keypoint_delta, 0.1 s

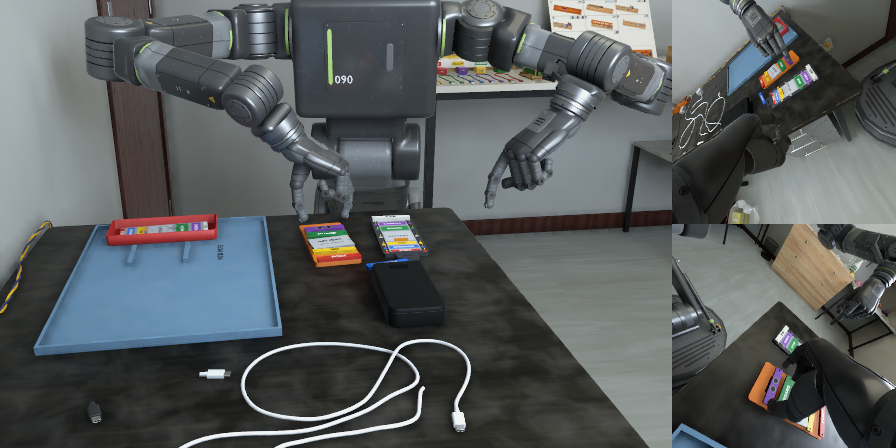R -23 373 1060, 1 100 0, 98 -1 21, 34, tips 15 13 124, 15 80 125, 6 43 74, -10 40 66, -21 39 59. L 296 339 1022, 11 99 2, 97 -11 23, 0, tips 33 -77 94, 28 -109 121, 6 -41 64, -10 -37 59, -22 -37 55. Base. Camera 1161, 0 35 94, 100 1 0

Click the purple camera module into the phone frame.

R500503500496500499505500502t500500500i500500500m500500500r500500500l500500499 L500500500t500500500i500500500m500500500r500500501l500500500 B500500500
